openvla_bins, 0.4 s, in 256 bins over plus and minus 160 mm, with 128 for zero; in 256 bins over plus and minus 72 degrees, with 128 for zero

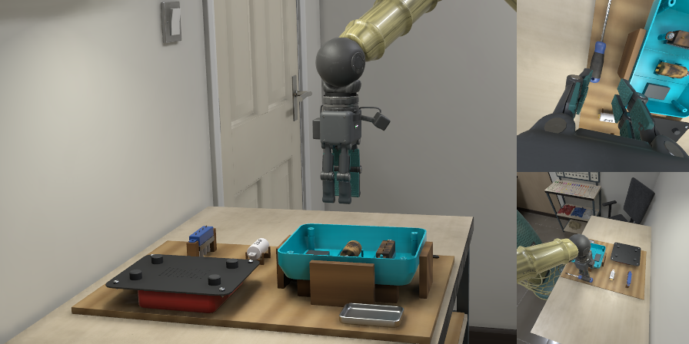R 151 33 1524, 3 98 19, -39 19 -90, 46. Base. Camera 1339, -4 -98 -20

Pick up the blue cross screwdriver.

138 130 138 128 122 126 104 128 128 128
